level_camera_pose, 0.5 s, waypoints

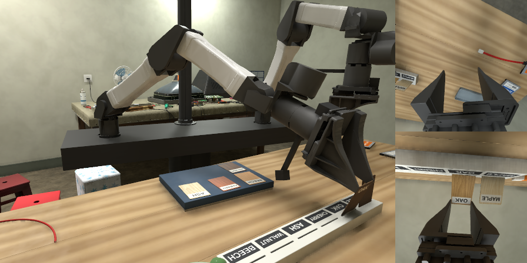R 267 174 391, 50 34 -79, 85 -3 53, 44. L 366 118 684, -1 100 2, 53 -1 85, 75. Camera 254, 0 22 98, 100 0 0
R567543348550534421585497553044 L591530421499600502553499585075

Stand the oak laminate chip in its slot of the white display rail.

R567544347551534421585497553034 L591530421499600502554499584075
